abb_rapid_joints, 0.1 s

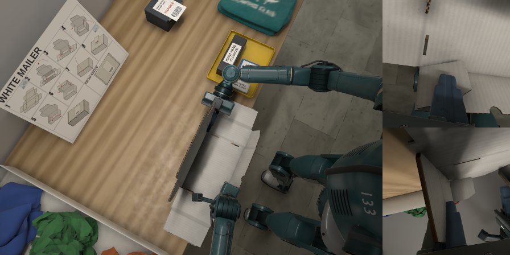R joints 32 22 -38 65 107 -69 90, 490 -41 857, -2 94 -34, -100 -2 1, 2. L joints 75 52 -105 123 69 -63 76, 337 152 867, 1 -18 -98, 1 -98 18, 0. Torso joints 451. Base. Camera 424 206 1824, 12 -22 -97, -89 -45 -1
T_ROB_R: MoveAbsJ [31.5,21.7,-37.9,64.7,107.2,-68.7,89.5], vmax, fine, tool0;
T_ROB_R: g_MoveTo 2.5;
T_ROB_L: MoveAbsJ [74.8,51.6,-105.3,122.8,68.5,-63.1,76.1], vmax, fine, tool0;
T_ROB_L: g_MoveTo 0.0;
Set_torso [451.0];
Set_base [0.0,0.0,0.0];

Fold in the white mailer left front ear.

T_ROB_R: MoveAbsJ [31.4,21.6,-38.0,64.5,106.8,-68.3,89.2], vmax, fine, tool0;
T_ROB_R: g_MoveTo 0.4;
T_ROB_L: MoveAbsJ [74.8,50.2,-106.9,122.9,68.5,-62.1,77.7], vmax, fine, tool0;
T_ROB_L: g_MoveTo 0.9;
Set_base [0.1,0.0,0.0];
